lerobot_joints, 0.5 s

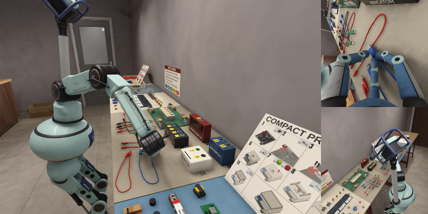R joints 53 63 67 40 91 28, 386 -310 24, 13 79 -60, -10 -59 -80, 11, tips 0 -22 146, 10 5 146, -7 3 145. Torso joints 287. Base. Camera 242 -1034 499, 25 91 -33, 96 -27 -1
{"j1.pos": 52.8, "j2.pos": 63.4, "j3.pos": 67.2, "j4.pos": 39.9, "j5.pos": 90.7, "j6.pos": 28.2, "grip.pos": 8, "thumb_x.pos": 0.0, "thumb_y.pos": -22.3, "thumb_z.pos": 146.4, "index_x.pos": 10.2, "index_y.pos": 5.4, "index_z.pos": 145.8, "middle_x.pos": -6.6, "middle_y.pos": 3.4, "middle_z.pos": 144.7, "t1.pos": 287.2, "forward.pos": 0.0, "left.pos": 0.0, "turn_left.pos": 0.0}

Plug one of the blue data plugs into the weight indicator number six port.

{"j1.pos": 53.1, "j2.pos": 59.5, "j3.pos": 68.9, "j4.pos": 39.7, "j5.pos": 92.6, "j6.pos": 29.4, "grip.pos": 0, "thumb_x.pos": 0.0, "thumb_y.pos": -22.4, "thumb_z.pos": 146.4, "index_x.pos": 1.1, "index_y.pos": 2.4, "index_z.pos": 141.9, "middle_x.pos": 0.4, "middle_y.pos": 1.4, "middle_z.pos": 141.7, "t1.pos": 287.2, "forward.pos": 0.0, "left.pos": 0.0, "turn_left.pos": 0.0}
